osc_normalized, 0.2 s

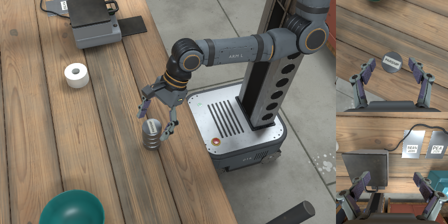R 641 -216 165, 0 0 -100, 0 -100 0, 106. L 526 368 91, 46 22 -86, 42 -91 -1, 85. Camera 661 896 940, -18 -54 -82, -96 29 2

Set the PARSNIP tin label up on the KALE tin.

[0.000, 0.000, 0.000, 0.000, 0.000, 0.000, -1.00, -0.003, 0.001, 0.103, 0.000, 0.000, 0.000, -1.00]
